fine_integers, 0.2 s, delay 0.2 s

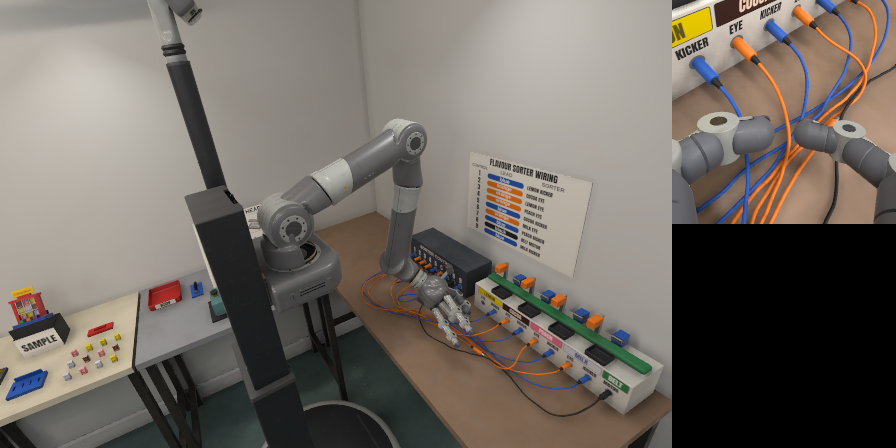R 517 -180 80, 47 -68 -57, -75 -65 15, 13, tips 0 -19 157, 30 125 157, 0 17 160, -30 124 157. Base. Camera -148 -779 882, 36 82 -45, 88 -46 -14
51702,-18004,7968,22246,-9116,10614,1278,0,-1906,15750,3034,12473,15670,0,1703,15984,-3035,12421,15729,0,0,0

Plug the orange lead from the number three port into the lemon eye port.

49737,-18728,7494,21771,-12519,8452,1280,0,-1927,15760,3034,12498,15647,0,1681,15970,-3034,12447,15706,0,0,0
